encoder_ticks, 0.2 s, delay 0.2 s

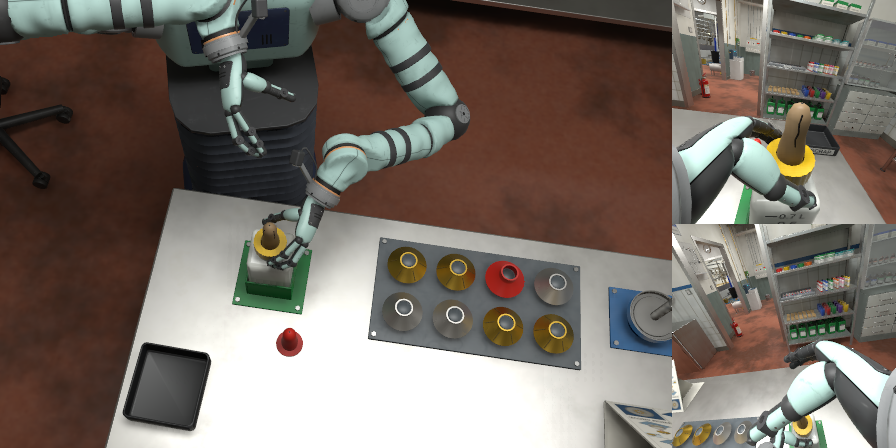R joints 139 56 -79 121 -129 92 -47, 427 34 1265, 40 70 -58, 81 -57 -12, 81, tips 13 -10 103, 18 89 104, 3 90 105. L joints 44 41 -36 122 55 -66 108, 487 13 970, 2 -81 -59, -100 -3 0, 69, tips 13 2 105, 18 -80 106, 3 -81 105. Torso joints 224. Camera 1024 -19 2186, -41 12 -90, 15 99 5
3629,2680,1153,3426,579,3100,1516,81,13,-10,103,18,89,104,3,90,105,2548,2512,1637,3440,2675,1296,3281,69,13,2,105,18,-80,106,3,-81,105,224

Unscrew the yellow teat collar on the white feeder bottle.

3630,2681,1153,3426,581,3101,1514,81,13,-10,103,18,89,104,3,90,105,2685,2515,1627,3109,3423,1280,2501,70,12,2,105,18,-80,106,4,-81,105,224
